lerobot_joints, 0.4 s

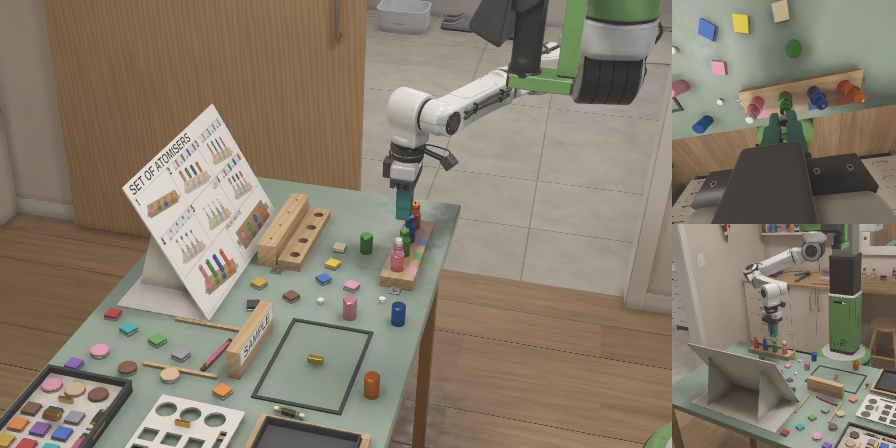R joints 74 73 -112 139 63 -89 65, 673 -57 928, 0 0 -100, 6 -100 0, 12. Torso joints 494. Base. Camera 308 1515 1804, 27 -83 -49, -95 -32 2
{"j1.pos": 74.1, "j2.pos": 72.7, "j3.pos": -111.6, "j4.pos": 138.9, "j5.pos": 62.5, "j6.pos": -89.5, "j7.pos": 64.7, "grip.pos": 13, "t1.pos": 494.4, "forward.pos": 0.0, "left.pos": 0.0, "turn_left.pos": 0.0}

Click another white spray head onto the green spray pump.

{"j1.pos": 74.3, "j2.pos": 72.6, "j3.pos": -112.5, "j4.pos": 138.8, "j5.pos": 61.7, "j6.pos": -89.0, "j7.pos": 64.6, "grip.pos": 0, "t1.pos": 493.9, "forward.pos": 0.1, "left.pos": 0.0, "turn_left.pos": 0.0}
